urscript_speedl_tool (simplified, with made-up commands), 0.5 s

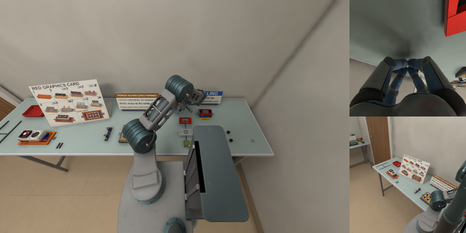R -19 714 646, -54 79 29, -83 -43 -36, 5, tips 0 -12 158, 13 0 158, 0 12 158, -13 0 158. Base. Head -90 52. Camera 746, 0 79 62, 100 0 0

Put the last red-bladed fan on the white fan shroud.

speedl(in_tool([-0.101, 0.029, 0.020, -0.22, -0.07, -0.11]), a=5)
rq_move(248)
set_thumb([0.000, 0.000, 0.000])
set_index([0.000, 0.000, 0.000])
set_middle([0.000, 0.000, 0.000])
set_ring([0.000, 0.000, 0.000])
set_base([0.000, 0.000, 0.000])
set_head([0.00, 0.00])
